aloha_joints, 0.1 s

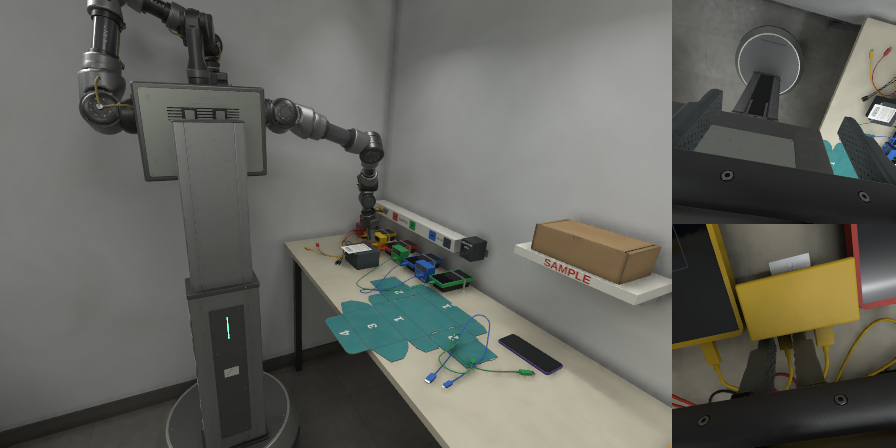R joints -17 75 -31 70 -37 -9 163, 200 -741 46, 0 -19 -98, -100 0 0, 17. L joints 162 -3 -103 112 -31 57 -130, 260 -58 639, 0 0 -100, 0 -100 0, 110. Torso joints 913. Base. Camera -1141 95 653, 85 -41 -32, -42 -91 3
[2.832, -0.058, -1.799, 1.958, -0.542, 0.988, -2.274, 1.00, -0.298, 1.315, -0.534, 1.227, -0.647, -0.164, 2.838, 0.16, 0.913, 0.000, 0.000, 0.000]

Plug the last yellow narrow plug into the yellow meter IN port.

[2.832, -0.057, -1.799, 1.959, -0.542, 0.987, -2.274, 1.00, -0.299, 1.310, -0.535, 1.231, -0.644, -0.171, 2.839, 0.16, 0.913, 0.000, 0.000, 0.000]
